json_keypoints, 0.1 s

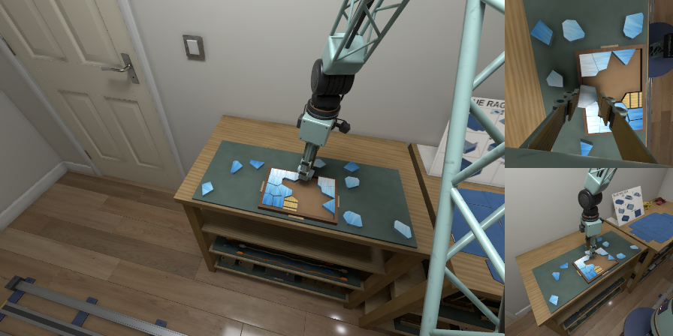R 642 178 77, 0 1 -100, -97 23 0, 49. Camera 57 230 674, 66 17 -73, 25 -97 0
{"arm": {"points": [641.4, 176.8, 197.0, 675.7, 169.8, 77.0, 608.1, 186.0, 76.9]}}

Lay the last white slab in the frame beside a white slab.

{"arm": {"points": [631.7, 158.7, 196.0, 663.2, 157.4, 75.9, 599.5, 159.7, 76.1]}}
